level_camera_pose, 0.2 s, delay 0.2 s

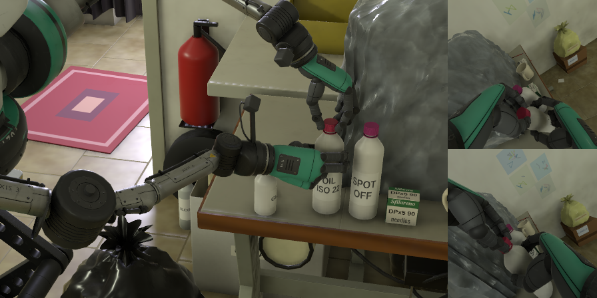R 196 740 1247, 60 32 73, 78 -1 -63, 48, tips 16 15 124, 24 78 125, 6 78 125, -10 43 56, -22 42 51. L 195 672 1243, 1 100 0, -99 1 14, 18, tips 16 -31 124, 21 -63 125, 4 -66 126, -13 -59 122, -28 -61 109. Camera 872, 0 50 86, 100 1 0
R549685562560532573578499437048t500500500i500500500m500500500r500500500l500500500 L549668561501600500401501514018t500500500i500500500m500500500r500500500l500500500

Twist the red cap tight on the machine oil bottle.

R549685562560532574578498437033t502537489i498481496m499480494 L549668561501600500406501534004t500478492i499513496m500509497
